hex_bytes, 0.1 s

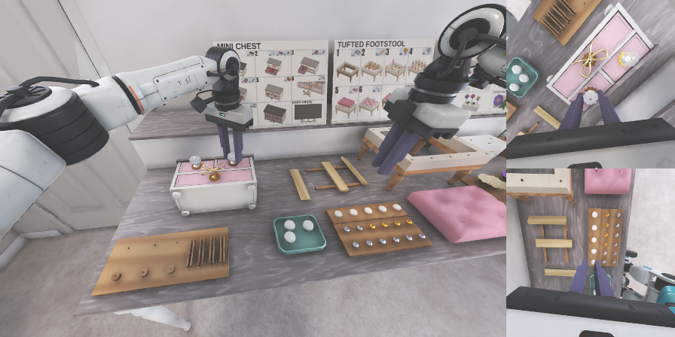R 321 276 317, 0 100 1, -1 1 -100, 17. L -66 336 432, 0 100 0, -86 0 51, 35. Base. Head 0 42. Camera 489, 0 67 74, 100 0 0

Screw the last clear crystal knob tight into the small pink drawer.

800800800800800800DD2800800800800800800FF8800800800800800
